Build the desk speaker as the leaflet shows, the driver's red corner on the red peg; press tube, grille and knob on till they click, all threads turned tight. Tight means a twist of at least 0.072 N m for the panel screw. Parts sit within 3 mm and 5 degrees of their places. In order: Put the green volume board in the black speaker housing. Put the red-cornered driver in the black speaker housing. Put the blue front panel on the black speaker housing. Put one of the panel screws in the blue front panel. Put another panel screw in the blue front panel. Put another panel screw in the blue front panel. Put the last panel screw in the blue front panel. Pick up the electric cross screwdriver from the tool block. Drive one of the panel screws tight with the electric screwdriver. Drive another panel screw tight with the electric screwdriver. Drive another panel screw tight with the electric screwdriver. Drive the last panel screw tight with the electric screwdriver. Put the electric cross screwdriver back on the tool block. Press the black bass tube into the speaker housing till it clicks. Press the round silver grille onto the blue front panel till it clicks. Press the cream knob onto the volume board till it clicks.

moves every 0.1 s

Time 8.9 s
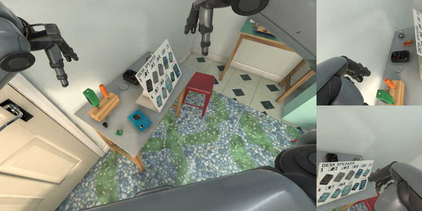C554 R528552348500600500481500598096t517487622i529606623m506607625r482607621e607552299 L431567336500600501519501402096t517513622i529394623m506393625r482393621e379569259 E489554

B508500449
B509499440
R502500500 B510499433
B511499427
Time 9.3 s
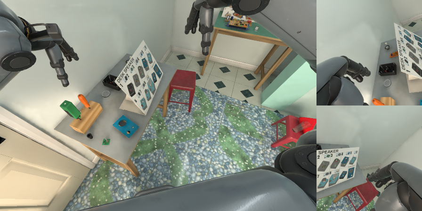C554 R529552348500600500481500598096t517487622i529606623m506607625r482607621e607552298 L431567336500600501519501402096t517513622i529394623m506393625r482393621e379569259 E489554

R501500499 L501499499 B511499424
B512499422
B512499421
B512499422
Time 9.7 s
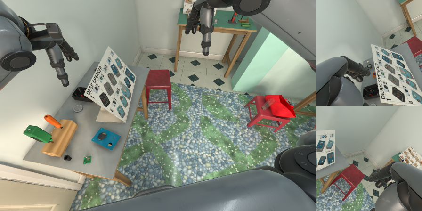C554 R529552348500600500481500598096t517487622i529606623m506607625r482607621e607552298 L431567336500600501519501402096t517513622i529394623m506393625r482393621e379569259 E489554

B511499426
B511499432
B509499440
R499499499 B508499449
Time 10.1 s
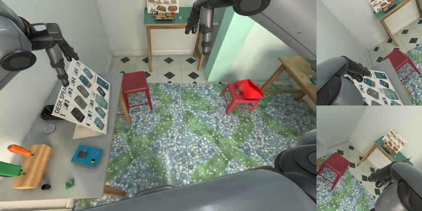C554 R529553348500600500481500598096t517487622i529606624m506607625r482607621e607552298 L431567336500600501519501402096t517513622i529394623m506393625r482393621e378569259 E489554

L499500499 B506499459
B505500470
L498500499 B503500482
R498499499 B502500492
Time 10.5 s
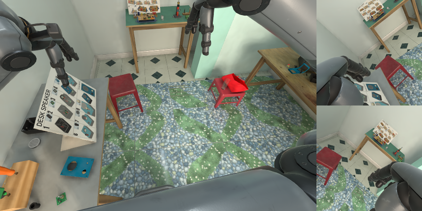C554 R529552348500600500481500598096t517487622i529606623m506607625r482607621e607552298 L431567336500600501519501402096t517513622i529394623m506393625r482393621e378569259 E489554

L498500498 B504500497
R498500499 B511500497
B519500493
B527499490
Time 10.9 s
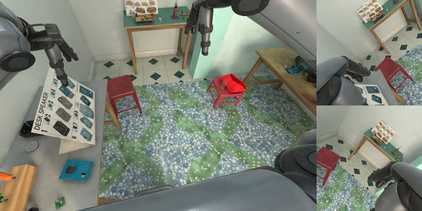C554 R528552348500600500481500598096t517487622i529606624m506607625r482607621e607552300 L431567336500600501519501402096t517513622i529394623m506393625r482393621e379569261 E489554

B535499488
B542499487
B547499486
B552499482
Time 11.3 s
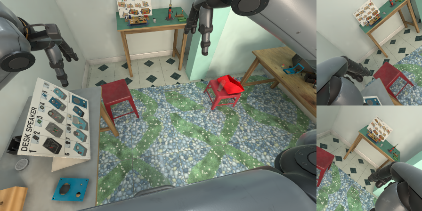C554 R528552348500600500481500598096t517487622i529606623m506607625r482607621e607552299 L430567336500600501519501402096t517513622i529394623m506393625r482393621e378569259 E489554

B557499480
R501500501 L501500502 B562499478
B565498476
B567498475
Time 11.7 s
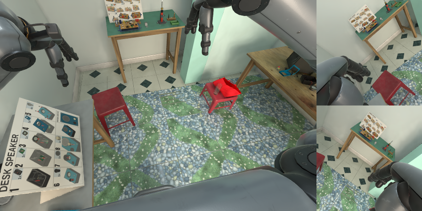C554 R528552348500600500481500598096t517487622i529606624m506607625r482607621e607552299 L431567336500600501519501402096t517513622i529394623m506393625r482393621e379569260 E489554

B569498475
B570498476
B570498475
B568498476
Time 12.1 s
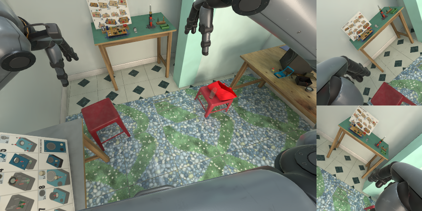C554 R528552348500600500481500598096t517487622i529606624m506607625r482607621e607552298 L431567336500600501519501402096t517513622i529394623m506393625r482393621e379569259 E489554

B566499477
B563499478
B560499478
B555499478
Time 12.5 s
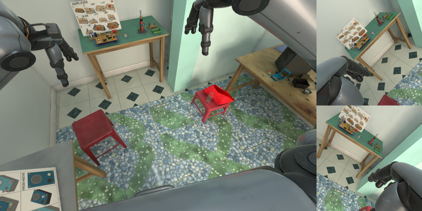C554 R528553348500600499481501598096t517487622i529606623m506607625r482607621e607552298 L431567336500600500519500402096t517513622i529394623m506393625r482393621e379569259 E489554

B550499481
L500499497 B545499484
B538499487
R500499498 B531499489
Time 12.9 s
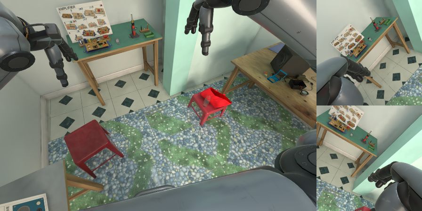C554 R528553348500600499481501598096t517487622i529606623m506607625r482607621e607552297 L430567335500600500519500402096t517513622i529394623m506393625r482393621e379569258 E489554

B524500492
B516500496
B508500498
B502500499
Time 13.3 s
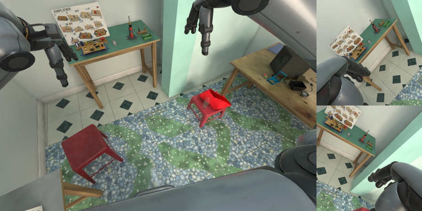C554 R528553348500600499481501598096t517487622i529606623m506607625r482607621e607552297 L430568335500600500519500402096t517513622i529394623m506393625r482393621e379569258 E489554

B501500503
L501499498 B502500508
B503500515
B504500522
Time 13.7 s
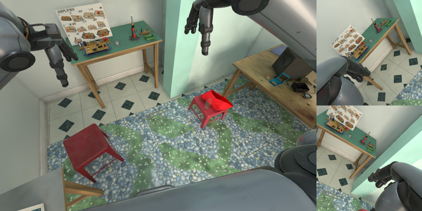C554 R528552348500600500481500598096t517487622i529606624m506607625r482607621e606552299 L430567336500600501519501402096t517513622i529394623m506393625r482393621e378569260 E489554

B505500528
R498500500 L498500499 B506500533
B508500537
R499499499 B509500542
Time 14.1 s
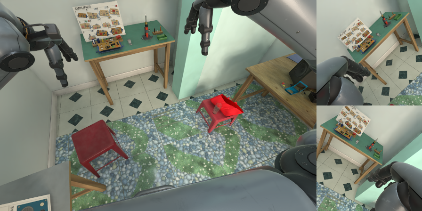C554 R528552348500600500481500598096t517487622i529606624m506607625r482607621e607552299 L430567336500600501519501402096t517513622i529394623m506393625r482393621e378569259 E489554

B509500547
B510500553
L499500500 B512500557
B512500561
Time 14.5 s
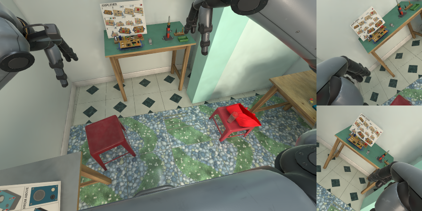C554 R528552348500600500481500598096t517487622i529606623m506607625r482607621e606552299 L430567335500600501519501402096t517513622i529394623m506393625r482393621e378569259 E489554

B513501565
R499500499 B514501570
B515501573
L499500500 B515501576
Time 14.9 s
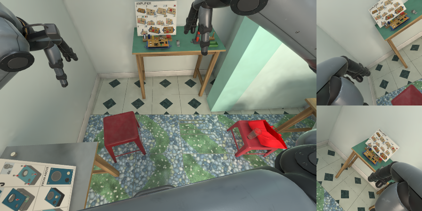C554 R528552348500600500481500598096t517487622i529606623m506607625r482607621e606552299 L430567336500600501519501402096t517513622i529394623m506393625r482393621e378569259 E489554

B516501579
L499500499 B516501582
B516501584
B517502586
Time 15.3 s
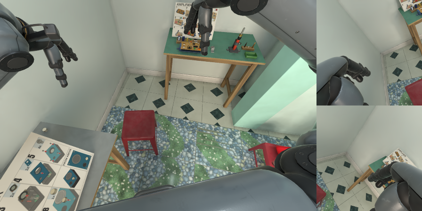C554 R528553348500600500481500598096t517487622i529606623m506607625r482607621e606552299 L430567335500600501519501402096t517513622i529394623m506393625r482393621e378569258 E489554

R499499499 B518502588
B518502589
B518502589
B518502589
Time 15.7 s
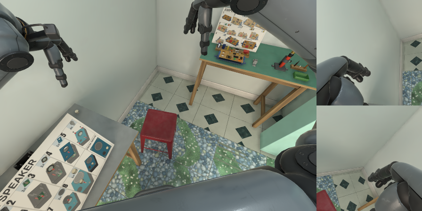C554 R528552348500600499481501598096t517487622i529606623m506607625r482607621e606552299 L430567335500600501519501402096t517513622i529394623m506393625r482393621e378569258 E489554

B518502590
B518502589
B518502588
B518502587
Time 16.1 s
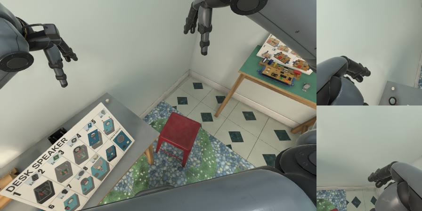C554 R528552348500600500481500598096t517487622i529606623m506607625r482607621e606552299 L430567335500600501519501402096t517513622i529394623m506393625r482393621e378569258 E489554

R500500500 B517502587
B517502585
B517502582
B516502579
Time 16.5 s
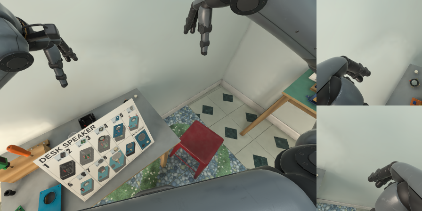C554 R528552348500600500481500598096t517487622i529606623m506607625r482607621e606552299 L430567335500600501519501402096t517513622i529394623m506393625r482393621e378569258 E489554

B516502577
B515502574
B514502571
B514502569
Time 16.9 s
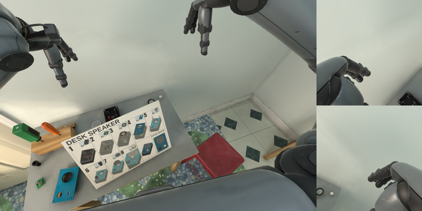C554 R528552348500600499481501598096t517487622i529606623m506607625r482607621e606552299 L430567335500600501519501402096t517513622i529394623m506393625r482393621e378569258 E489554

B514502565
B513502561
B511501557
R501500499 B510501553
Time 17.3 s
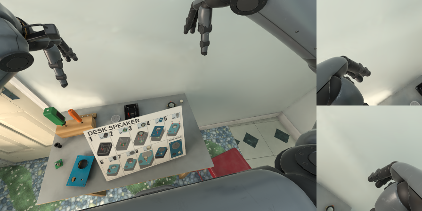C554 R528552348500600499481501598096t517487622i529606623m506607625r482607621e607552299 L430567335500600501519501402096t517513622i529394623m506393625r482393621e379569258 E489554

L501499499 B510501549
B509501546
B508501540
R501500500 B507501535
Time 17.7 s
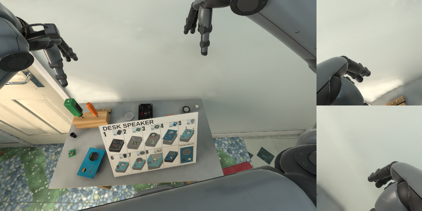C554 R528552348500600500481500598096t517487622i529606623m506607625r482607621e607552299 L430567335500600501519501402096t517513622i529394623m506393625r482393621e378569259 E489554

L501500500 B506501530
B505501525
B504501521
B502501516
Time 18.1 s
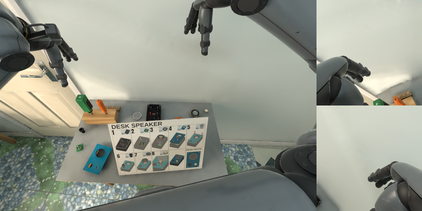C554 R528552348500600500481500598096t517487622i529606623m506607625r482607621e607552299 L430567336500600501519501402096t517513622i529394623m506393625r482393621e378569259 E489554

R501500499 L501500500 B501501510
hold
hold
L501499500
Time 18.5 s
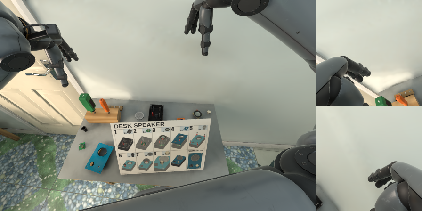C554 R528552348500600500481500598096t517487622i529606623m506607625r482607621e607552298 L431567336500600501519501402096t517513622i529394623m506393625r482393621e379569259 E489554

hold
hold
hold
B500500500
